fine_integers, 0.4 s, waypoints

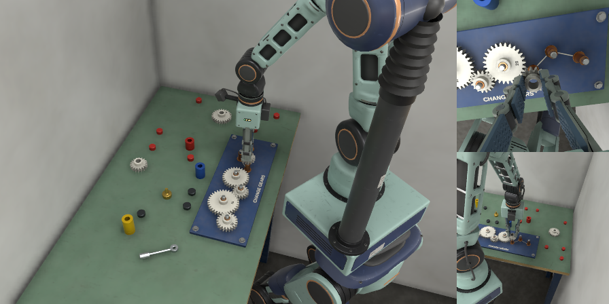R 310 110 88, 0 0 -100, 70 -72 0, 23. Camera -399 715 992, 57 -43 -70, -59 -81 2
31014,10992,8805,29088,11820,-17,2347

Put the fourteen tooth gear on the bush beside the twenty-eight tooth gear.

31021,10992,8467,28946,12350,-79,34
